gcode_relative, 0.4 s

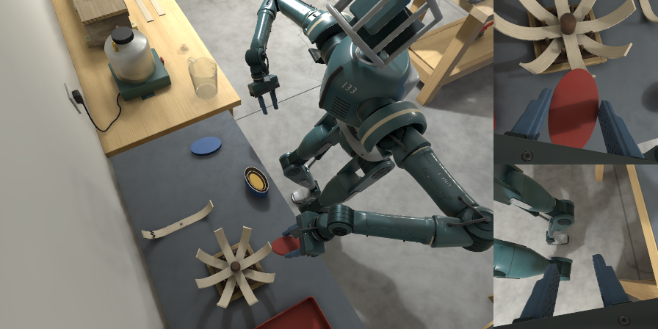R 272 -166 76, -13 55 -83, 97 25 1, 40. L 412 386 147, 52 -13 -84, -24 -97 0, 55. Base. Camera 601 628 1093, -14 -49 -86, -96 29 -1

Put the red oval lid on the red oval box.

T2 G91 G1 X15.2 Y-52.6 Z-1.2 A0.3 B0.1 C-15.6 S51.2
